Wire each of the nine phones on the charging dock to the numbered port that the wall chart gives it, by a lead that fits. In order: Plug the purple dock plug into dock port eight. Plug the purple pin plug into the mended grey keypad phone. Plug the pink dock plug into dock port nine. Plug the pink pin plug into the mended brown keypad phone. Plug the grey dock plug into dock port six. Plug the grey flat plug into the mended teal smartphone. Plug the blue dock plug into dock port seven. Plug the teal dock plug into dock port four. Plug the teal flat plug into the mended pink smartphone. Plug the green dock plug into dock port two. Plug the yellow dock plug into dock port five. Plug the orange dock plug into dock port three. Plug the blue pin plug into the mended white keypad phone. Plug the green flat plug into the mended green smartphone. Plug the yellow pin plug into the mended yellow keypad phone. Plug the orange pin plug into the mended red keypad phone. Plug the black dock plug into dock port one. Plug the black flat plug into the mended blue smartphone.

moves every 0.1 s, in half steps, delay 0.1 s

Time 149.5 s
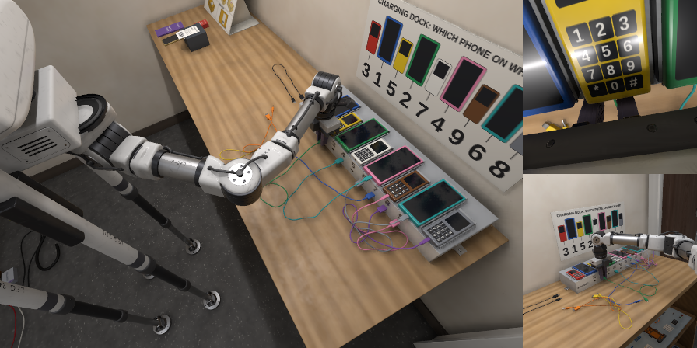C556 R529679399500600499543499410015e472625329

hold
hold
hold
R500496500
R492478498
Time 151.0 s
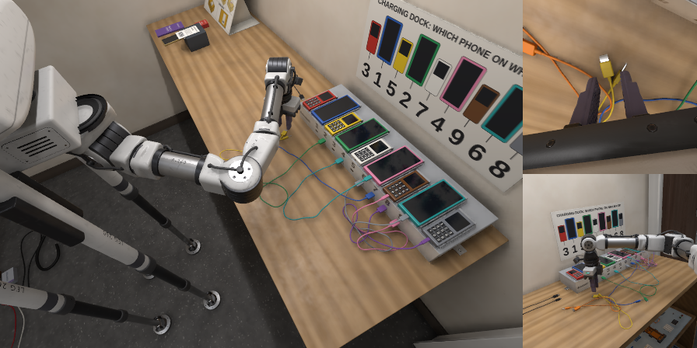C556 R498675416500600500587499451027e472624330

hold
hold
hold
R505512506502502501497
R509526511
R507534510500502500500
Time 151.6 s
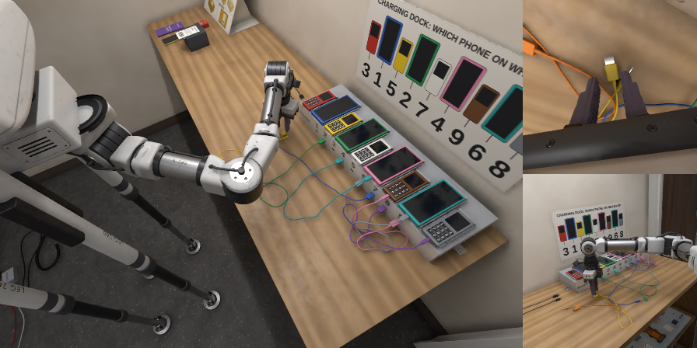C556 R497678417500600500588500452027e472627331

R503530505
R500520500
R501512498
R498506493
R493502490
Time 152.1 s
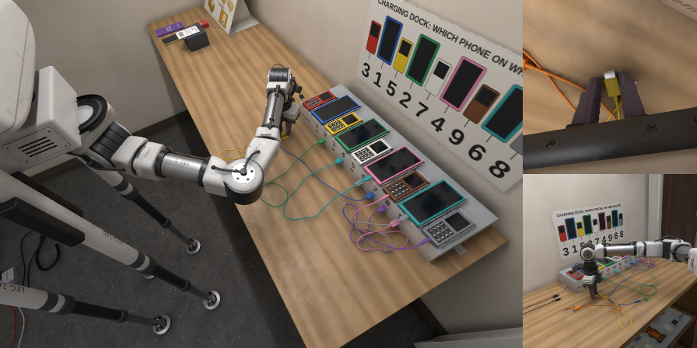C556 R498684418500600500587500451024e472630332

hold
R497500495
hold
R500500500500500500497
R500500500500500500496
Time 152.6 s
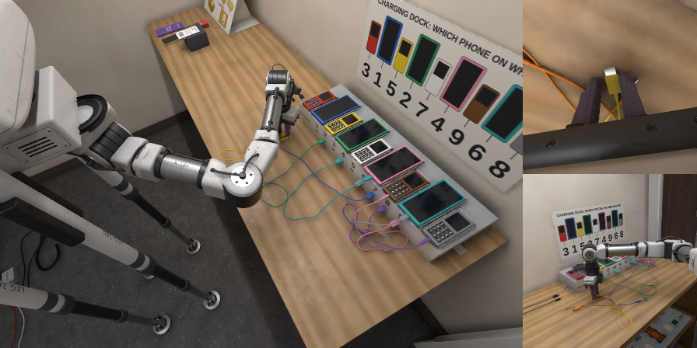C556 R497685417500600500587500451024e471630330

hold
R500500500500500500497
hold
R500500500500500500497
hold
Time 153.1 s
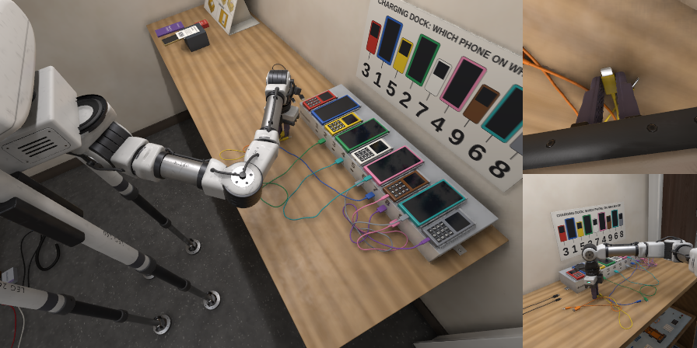C556 R497684417500600500587500451016e471630330

hold
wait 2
R500470500500500500492
R502442494500502500492e504470495
R508430471501506498493e498462477
R517442440502510499500e487470450
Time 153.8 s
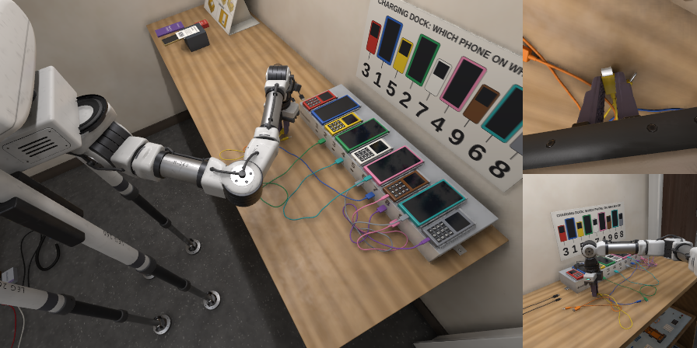C556 R497679417500600500587500451015e472628330

R530462405502520499500e471486421
R540480376504528499500e456496402
R548488362505532497500e446500399
R552488363503534497500e447498412
R568482372503534497500e456496435
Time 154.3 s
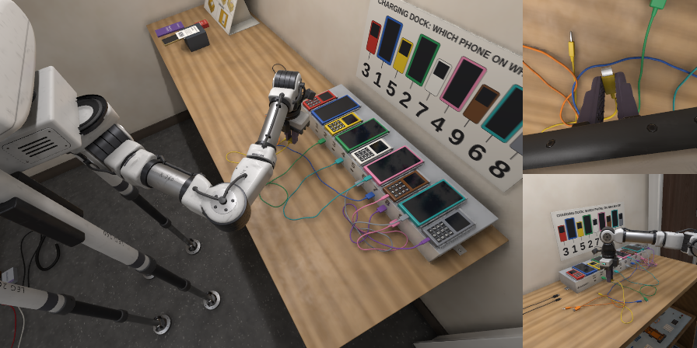C556 R505670392502600503576500435015e463624310

R587476386504534495500e471490458
R609470411502534494500e495480490
R621468435502534494500e517476520
R612478460502526494500e529476536
R588500476501520496500
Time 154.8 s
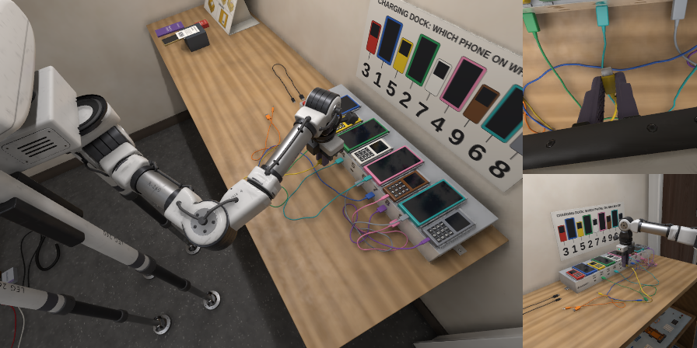C556 R528663366506600505554501416015e459621303

R555542491499514496500
R529576500499510496500
R513586506
R507568506e500530506
R501538502500500500500
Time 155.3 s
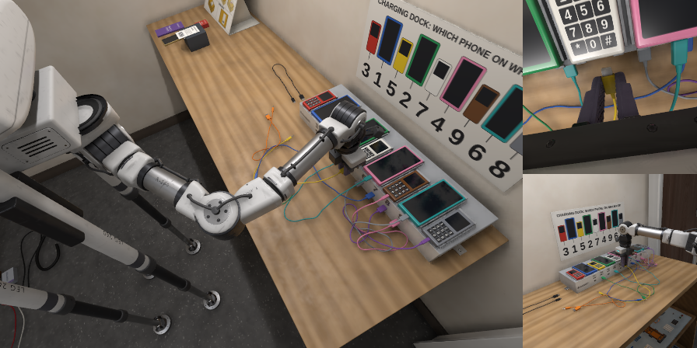C556 R541674362510599504543500410015e462625308

hold
hold
hold
hold
hold
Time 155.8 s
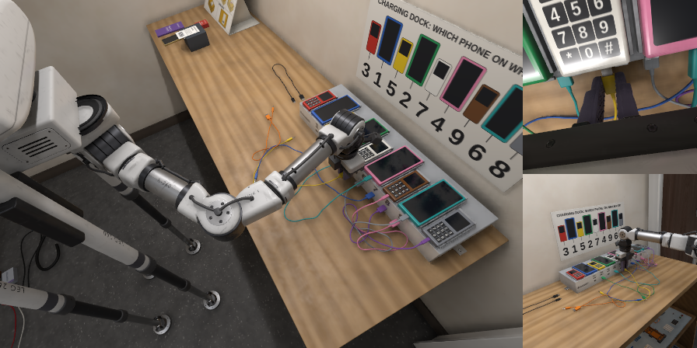C556 R541679363510599504543500410015e462627309

R509500505499500502500
R518502509
R521502512498500501500
R518502509
R518500509
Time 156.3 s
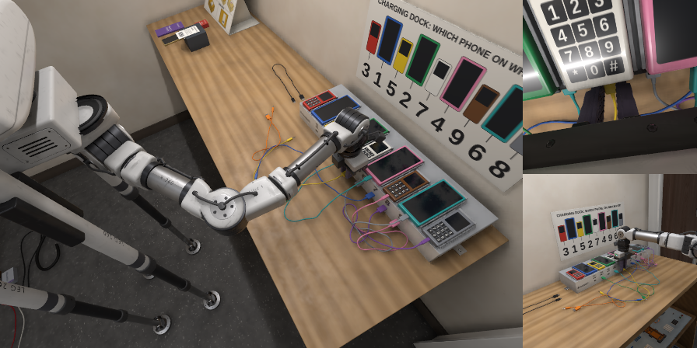C556 R544679364508600504543500410015e464626312

R520502510
R519502507
hold
R506502502
R500502500
